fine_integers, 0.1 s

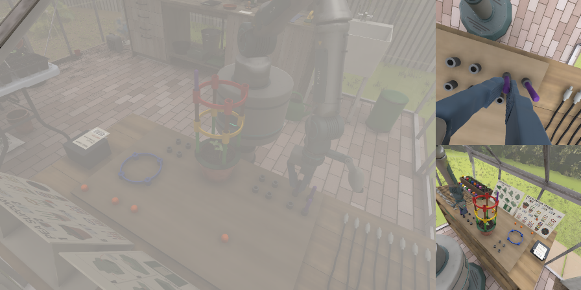R 286 424 886, 0 0 -100, -22 98 0, 11. Base. Camera 885 570 1533, -57 -49 -66, -68 73 4
28580,42362,88641,3422,-31208,65,1051,0,0,0

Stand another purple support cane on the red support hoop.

28563,42396,89291,3421,-31202,66,49,13,27,1
